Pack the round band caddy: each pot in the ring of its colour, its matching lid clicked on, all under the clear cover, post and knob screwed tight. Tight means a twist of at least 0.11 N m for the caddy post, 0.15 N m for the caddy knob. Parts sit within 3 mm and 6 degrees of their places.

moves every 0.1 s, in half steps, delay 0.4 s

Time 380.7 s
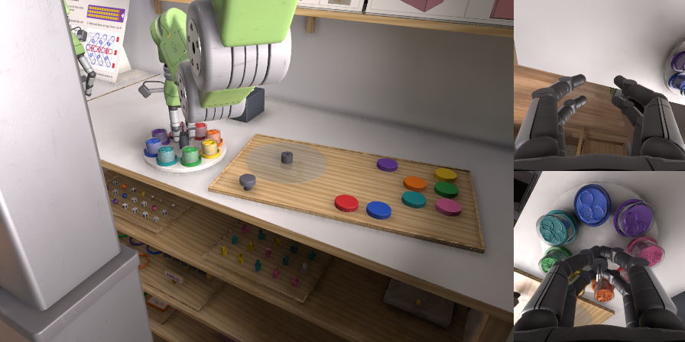C531 R453607465500600500475500597000t519496646i518506646m482505646r482495646e480552393 L382585482500600500595500470040t518528647i518472647m482472646r482528647e407541412

R502496499500498500500t500486500i500511500m500512500r500488500
R500496497500496500500t500481500i500518501m500519501r500482501
R502496496500494500500t500482501r500483502
R502498496500494500500r500489501
R500498497500480500500t500497500r500496500
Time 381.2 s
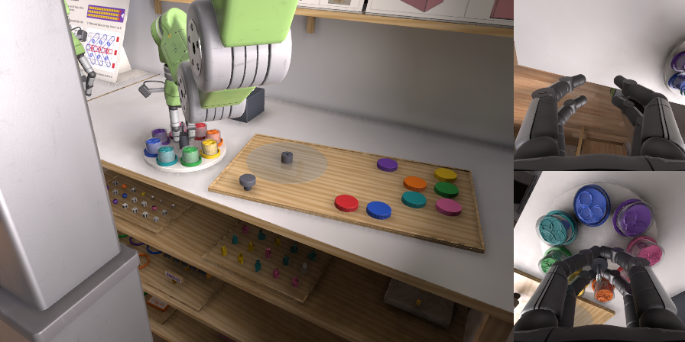C531 R453607465500600500474500597000t519493646i518507645m482507645r482493645e480552393 L382585482500600500595500470040t518528647i518472647m482472646r482528647e408541412

R500500497500454500500
R500500497500428500500t500501500
R500498497500406500500
R500498497500394500500
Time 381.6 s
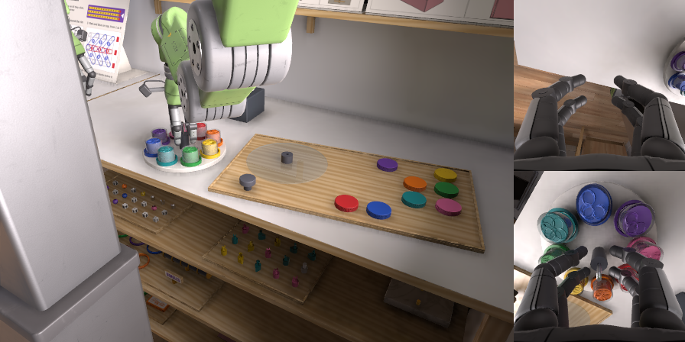C531 R453607465500600500466500594033t519475646i518524647m482524647r482476647e480552393 L382585482500600500595500470040t518528647i518472647m482472646r482528647e408541412

R500498497500392500500
R500498497500392500500
R500498497500392500500
R500498497500392500500
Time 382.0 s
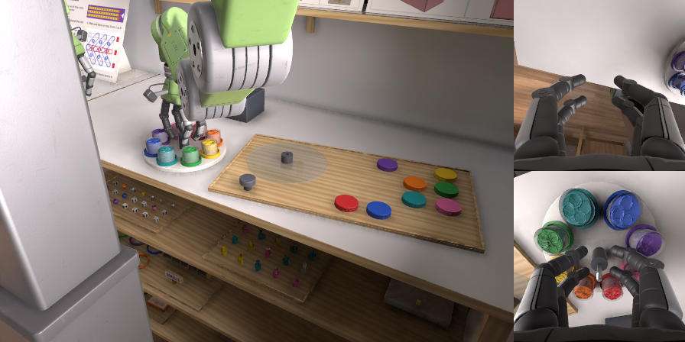C531 R453607465500600500415500553032t519476646i518524647m482524647r482476646e480551393 L382585482500600500595500470040t518528647i518472647m482472646r482528647e407541412

R500498497500392500500
R500498497501400502500
R500500497501418502500
R507498492500444500500
